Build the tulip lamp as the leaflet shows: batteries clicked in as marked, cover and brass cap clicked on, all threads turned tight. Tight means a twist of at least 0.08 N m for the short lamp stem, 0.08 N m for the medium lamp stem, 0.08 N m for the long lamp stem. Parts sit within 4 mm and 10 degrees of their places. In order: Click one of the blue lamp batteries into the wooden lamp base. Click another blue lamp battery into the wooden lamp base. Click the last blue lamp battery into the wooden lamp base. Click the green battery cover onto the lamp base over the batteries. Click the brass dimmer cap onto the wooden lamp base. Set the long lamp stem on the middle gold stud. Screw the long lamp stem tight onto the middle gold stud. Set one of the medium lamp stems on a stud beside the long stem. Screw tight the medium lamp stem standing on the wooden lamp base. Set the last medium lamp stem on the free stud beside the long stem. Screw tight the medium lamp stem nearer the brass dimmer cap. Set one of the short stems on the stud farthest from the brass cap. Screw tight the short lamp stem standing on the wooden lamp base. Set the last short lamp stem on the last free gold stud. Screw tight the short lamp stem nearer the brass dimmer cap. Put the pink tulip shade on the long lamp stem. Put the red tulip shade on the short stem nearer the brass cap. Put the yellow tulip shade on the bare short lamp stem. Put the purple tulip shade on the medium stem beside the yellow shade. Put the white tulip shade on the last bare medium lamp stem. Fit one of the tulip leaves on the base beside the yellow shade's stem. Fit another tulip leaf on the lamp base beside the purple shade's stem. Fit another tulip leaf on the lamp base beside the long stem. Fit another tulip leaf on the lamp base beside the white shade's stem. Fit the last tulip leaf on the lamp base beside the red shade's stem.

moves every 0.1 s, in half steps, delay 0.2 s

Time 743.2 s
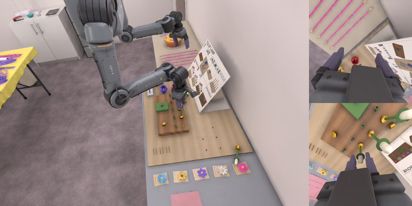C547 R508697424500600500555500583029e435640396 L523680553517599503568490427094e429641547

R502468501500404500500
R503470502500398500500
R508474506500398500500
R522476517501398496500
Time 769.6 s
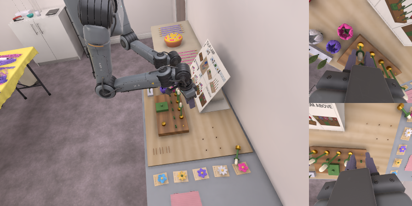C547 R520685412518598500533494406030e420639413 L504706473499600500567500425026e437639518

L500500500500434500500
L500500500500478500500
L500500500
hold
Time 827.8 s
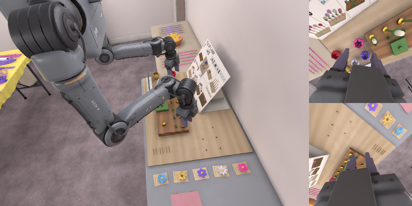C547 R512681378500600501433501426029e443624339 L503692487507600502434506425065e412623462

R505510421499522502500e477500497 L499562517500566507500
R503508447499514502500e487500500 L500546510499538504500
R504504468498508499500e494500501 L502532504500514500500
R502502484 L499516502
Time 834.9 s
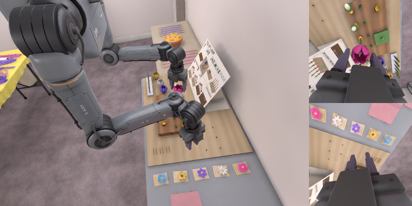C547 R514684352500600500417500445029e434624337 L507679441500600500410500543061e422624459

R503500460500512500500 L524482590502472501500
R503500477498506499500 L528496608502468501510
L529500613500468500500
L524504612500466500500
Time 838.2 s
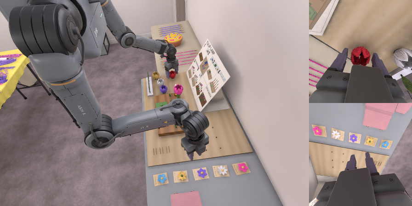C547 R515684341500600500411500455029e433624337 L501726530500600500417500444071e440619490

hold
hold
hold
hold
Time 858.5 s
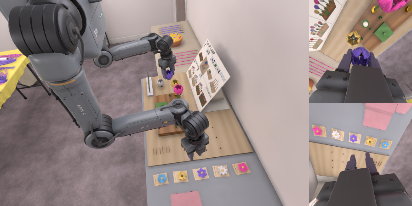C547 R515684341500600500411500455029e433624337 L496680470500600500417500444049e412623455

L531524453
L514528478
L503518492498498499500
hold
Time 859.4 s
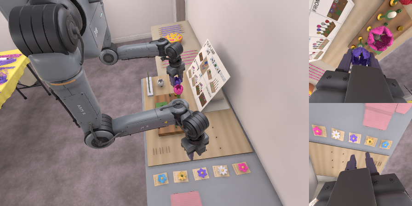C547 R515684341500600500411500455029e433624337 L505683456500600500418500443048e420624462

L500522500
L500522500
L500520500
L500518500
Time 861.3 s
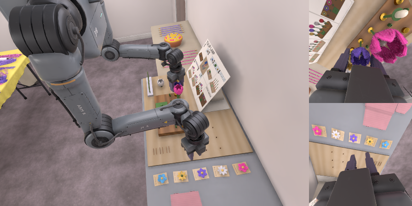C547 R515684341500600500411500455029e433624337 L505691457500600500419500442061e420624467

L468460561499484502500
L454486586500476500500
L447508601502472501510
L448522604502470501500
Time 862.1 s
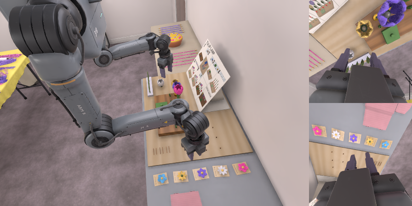C547 R515684341500600500411500455029e433624337 L489688488500600499442499419071e408623460

L465572572500472500500
L470562562500478500500
L477550543501484498500
L490538520501492498500
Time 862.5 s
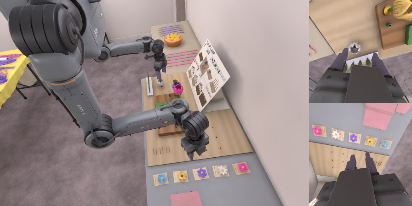C547 R515684341500600500411500455029e433624337 L480704505500600499461499408071e406622471

L496524505
L502510501
hold
hold
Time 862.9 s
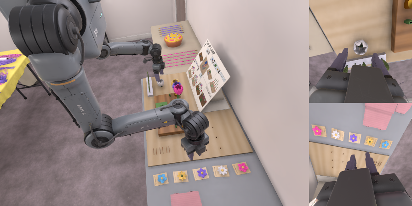C547 R515684341500600500411500455029e433624337 L478712509500600500466500406071e405622474

hold
L500520497500502500500
L501542496500504500500
L501552498
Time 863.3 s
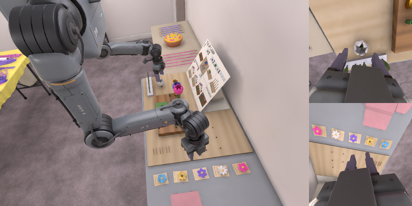C547 R515684341500600500411500455029e433624337 L478712509500600500466500406071e405622474

L500550500500502500500
L500540500
L500528500
L500514500
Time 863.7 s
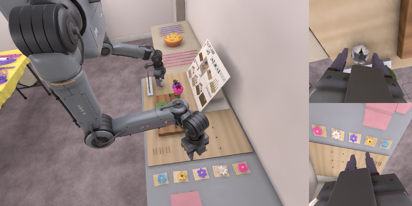C547 R515684341500600500411500455029e433624337 L478723509500600500464500407071e408621479

L500504500
hold
L500500500500500500475
hold
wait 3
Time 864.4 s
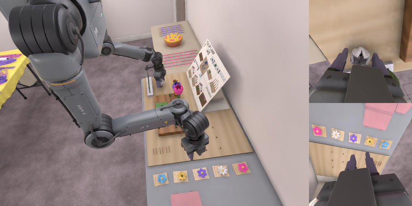C547 R515684341500600500411500455029e433624337 L478726509500600500464500407071e410622480

hold
hold
hold
hold
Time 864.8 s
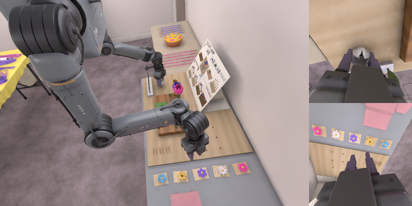C547 R515684341500600500411500455029e433624337 L478726509500600500464500407048e410622480

hold
L501476498
L502450494
L509428472502506497500
L519414446504512495500
L524404436503514492500
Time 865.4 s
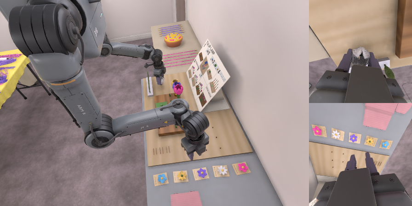C547 R515684341500600500411500455029e433624337 L479719508501600500463500407048e407621479

L528400431503516490500
L527400430502516491500
L528400428502516491500
L529400426502516491500
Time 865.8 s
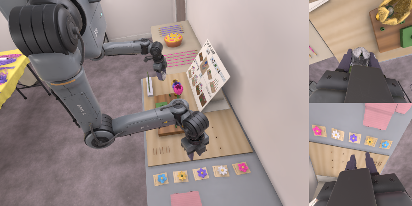C547 R515684341500600500411500455029e434624337 L484697493507600503453506412048e399620470

L529400426502514491500
L529404424500516490500
L531410418497518490500
L535426406496516492500
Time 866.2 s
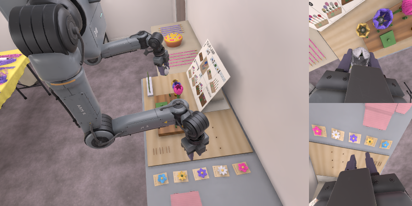C547 R515684341500600500411500455029e434624337 L491672475516599503443511419048e397620455

L541444395496516495500
L541466388497516498500
L542486381496516499500
L543498379496518499500
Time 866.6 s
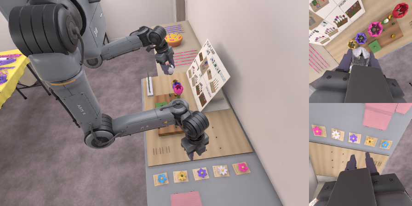C547 R515684341500600500411500455029e433624337 L499659453520598498434512426048e403621453

L540508382494518501500
L532540403500518510500
L521574427505518519500
L508590463507514523500
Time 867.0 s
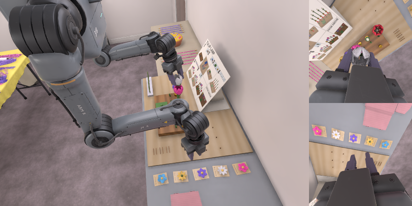C547 R515684341500600500411500455029e433624337 L507662428517598495424509436048e417624457

L497590490509512525500
L494568501506508515500
L497542500501502506500
L499522502
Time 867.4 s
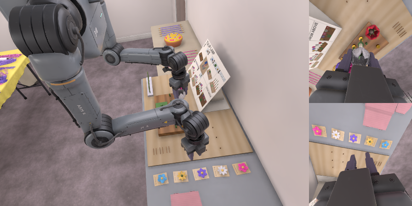C547 R515684341500600500411500455029e433624337 L508679423501600500418501443048e427624458

L500506500500500500500
hold
hold
L500510500500498500500
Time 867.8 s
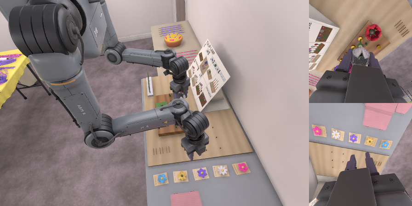C547 R515684341500600500411500455029e433624337 L508683423500600500418500443048e429624460

L501520498500496500500
L500522500
L500522503
L500522500
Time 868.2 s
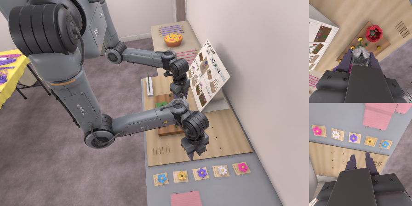C547 R515684341500600500411500455029e433624337 L508686423500600500419500442048e430624462

L500520500
L500520500
L500518500
hold
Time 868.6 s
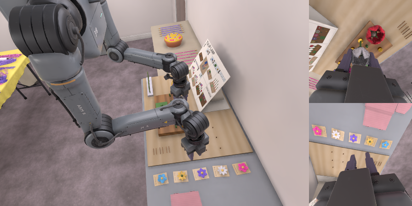C547 R515684341500600500411500455029e433624337 L508691423500600500419500442048e431624464

hold
hold
L500502500500500500514
hold
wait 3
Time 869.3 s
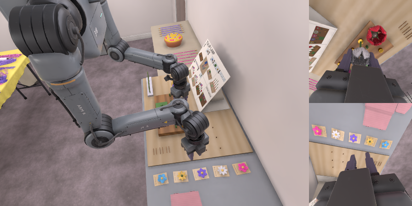C547 R515684341500600500411500455029e433624337 L508692423500600500419500442050e432624465

hold
L500490500
L500476500
L500458497
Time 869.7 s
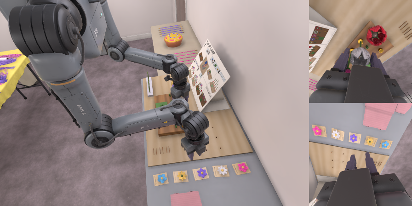C547 R515684341500600500411500455029e433624337 L508693423500600500419500442062e432624465

L500442497
L500436500498500499500
L502436501498500496500
L502448501498500493500
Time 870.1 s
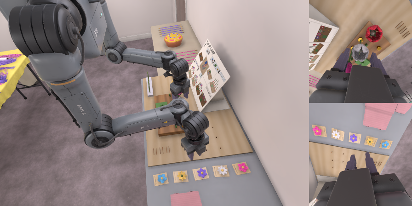C547 R515684341500600500411500455029e433624337 L508684423500600500419500442062e429624461

L500464500
L500480500500500497500
hold
hold
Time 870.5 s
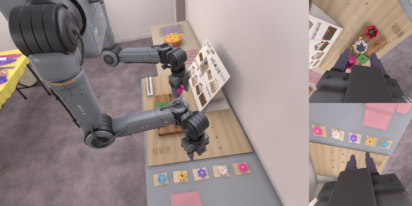C547 R515684341500600500411500455029e433624337 L508672423504600498419502442062e425624455

hold
hold
B497498500
B487493500
B474487500
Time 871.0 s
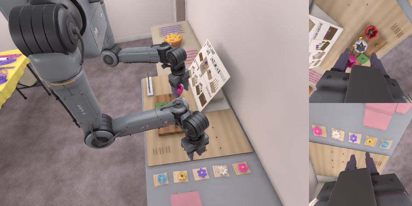C547 R515684341500600500411500455029e433624337 L508671423505600498419503442062e424624455

B462482500
B454478500
B449476500
B449476501
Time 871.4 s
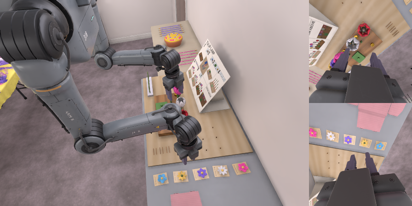C547 R505684335500600500411500455029e424624331 L499671417505600498419503442062e415624449

B453478501
B461481500
B472486500
B485493500
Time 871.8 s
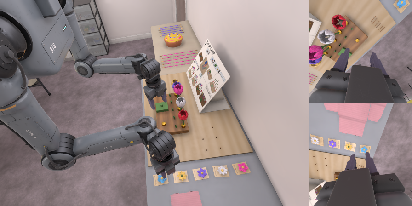C547 R483684322500600500411500454029e403624319 L477671405504600498419502442062e394624437

hold
hold
hold
hold
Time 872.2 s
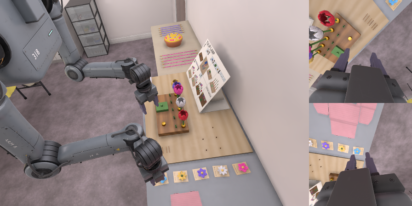C547 R476684318500600500411500455029e395624314 L469671400505600498419503442062e386624432

hold
hold
L497508518498494499468
L491516541497486498500
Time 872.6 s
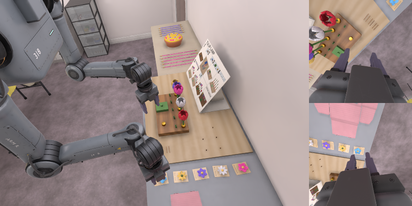C547 R476684318500600500411500455029e395624315 L470671401505600498419503442062e386624432

L486526570497476498500
L483534591495468496500
L482540602495464494500
L479540605495464494500
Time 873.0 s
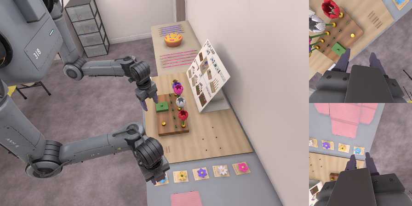C547 R476684318500600500411500455029e395624314 L468676412507600496428502431044e378624438

L480540608495464494500
L480542608495462494500
L479542610498462493500
L479540610498462493500
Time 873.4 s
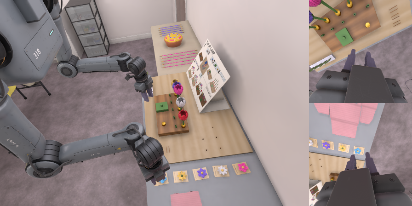C547 R476684318500600500411500455029e395624314 L463685435513599495450502413030e368622442

L480540611496462492500
L481542607496464492500
L481540609498464493500
L481538609500464493500
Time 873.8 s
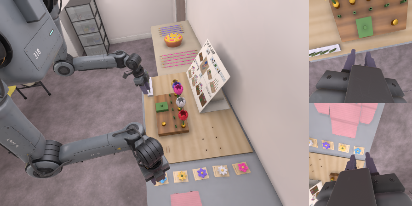C547 R476684318500600500411500455029e395624314 L459694460519598496478501403030e364622443

L482534595500468493500
L486532577499472494500
L495530546500482497500
L503524520
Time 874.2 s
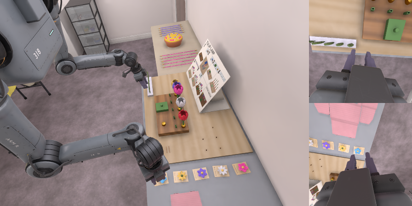C547 R476684318500600500411500455029e395624315 L454703482525597501503500400030e366622446

L504514505
hold
hold
L504514501
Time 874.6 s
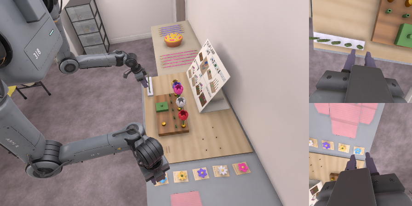C547 R476684318500600500411500455029e395624314 L455707487526597502509500400030e367622448

L508530503
L512540504
L512546501
L513542500
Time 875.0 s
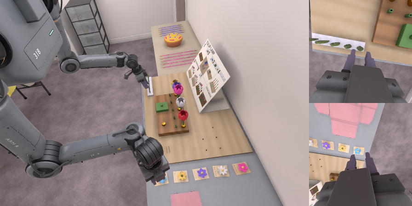C547 R476684318500600500411500455029e395624314 L456711487525597502509500400030e370622451

L510534500
L507524500
L504518501
L502510501
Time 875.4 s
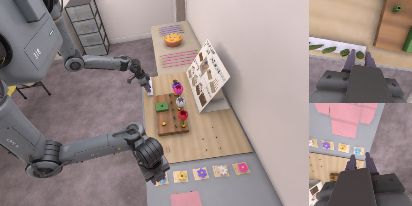C547 R476684318500600500411500455029e395624314 L458720488525597502509500400030e374623453

hold
hold
L500500500500500500489
hold
